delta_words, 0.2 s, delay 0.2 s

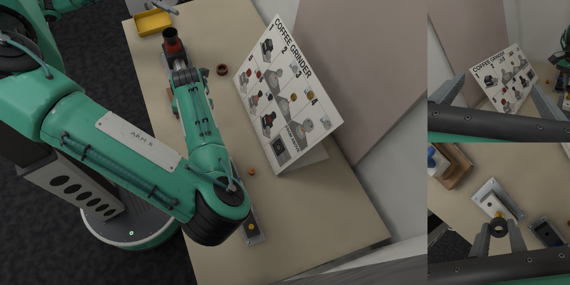R -105 821 477, 0 100 2, 98 0 -22, 28. L -126 617 811, 83 7 -56, -55 36 -76, 110. Base. Camera 944, -6 90 44, 100 6 0

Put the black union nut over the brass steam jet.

R left 3 down 10 near 5 ccw 2 close 10 L right 1 away 1 tipaway 0 B500500500
